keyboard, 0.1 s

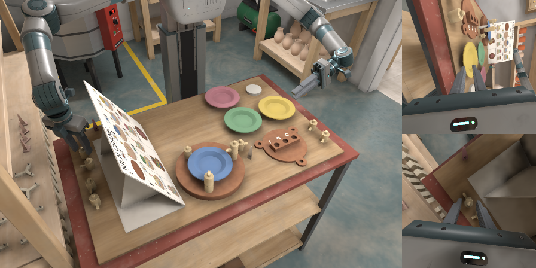R -424 765 702, 4 99 13, 96 0 -28, 44. L 392 754 997, -80 41 -44, -36 -91 -19, 21. Base. Camera 1640, 0 70 71, 100 1 0

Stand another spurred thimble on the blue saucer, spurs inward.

R> f1
